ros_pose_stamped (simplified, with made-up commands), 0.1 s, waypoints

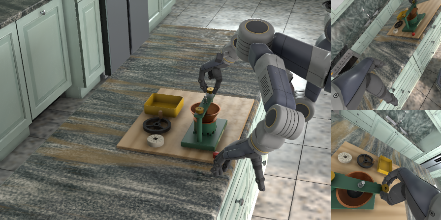R 483 -294 1041, -1 1 -100, 87 -49 -1, 18, tips 16 31 124, 23 64 124, 6 65 125, -10 41 57, -21 41 52. L 368 290 1084, 0 0 -100, -82 57 0, 96, tips 15 12 123, 21 -105 124, 4 -106 125, -13 -107 122, -28 -104 102. Base. Camera 384 1392 1865, 14 -87 -47, -99 -14 -3
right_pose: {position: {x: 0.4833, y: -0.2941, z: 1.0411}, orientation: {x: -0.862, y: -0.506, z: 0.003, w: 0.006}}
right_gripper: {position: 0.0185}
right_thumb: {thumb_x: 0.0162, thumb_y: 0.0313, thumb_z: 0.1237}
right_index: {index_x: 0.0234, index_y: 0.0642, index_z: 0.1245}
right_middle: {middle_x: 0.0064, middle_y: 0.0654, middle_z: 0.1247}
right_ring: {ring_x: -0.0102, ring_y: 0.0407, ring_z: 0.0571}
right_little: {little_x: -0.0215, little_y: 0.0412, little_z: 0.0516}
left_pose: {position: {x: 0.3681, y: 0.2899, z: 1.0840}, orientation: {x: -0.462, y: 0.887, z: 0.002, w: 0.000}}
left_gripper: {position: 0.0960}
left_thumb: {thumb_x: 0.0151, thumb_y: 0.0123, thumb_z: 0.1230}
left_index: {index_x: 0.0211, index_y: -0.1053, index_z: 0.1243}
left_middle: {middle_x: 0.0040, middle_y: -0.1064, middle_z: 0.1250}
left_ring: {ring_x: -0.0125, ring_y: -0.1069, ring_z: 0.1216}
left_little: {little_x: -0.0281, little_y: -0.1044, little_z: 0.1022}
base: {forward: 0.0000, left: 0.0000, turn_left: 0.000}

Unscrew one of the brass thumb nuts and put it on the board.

right_pose: {position: {x: 0.4834, y: -0.2956, z: 1.0406}, orientation: {x: -0.720, y: -0.694, z: 0.000, w: 0.005}}
right_gripper: {position: 0.0038}
right_thumb: {thumb_x: 0.0182, thumb_y: 0.0618, thumb_z: 0.1097}
right_index: {index_x: 0.0215, index_y: 0.0492, index_z: 0.1194}
right_middle: {middle_x: 0.0054, middle_y: 0.0494, middle_z: 0.1177}
right_ring: {ring_x: -0.0100, ring_y: 0.0425, ring_z: 0.0562}
right_little: {little_x: -0.0210, little_y: 0.0412, little_z: 0.0514}
left_pose: {position: {x: 0.3691, y: 0.2902, z: 1.0836}, orientation: {x: -0.462, y: 0.887, z: 0.001, w: 0.001}}
left_thumb: {thumb_x: 0.0151, thumb_y: 0.0120, thumb_z: 0.1231}
left_index: {index_x: 0.0211, index_y: -0.1057, index_z: 0.1242}
base: {forward: 0.0004, left: 0.0003, turn_left: 0.000}
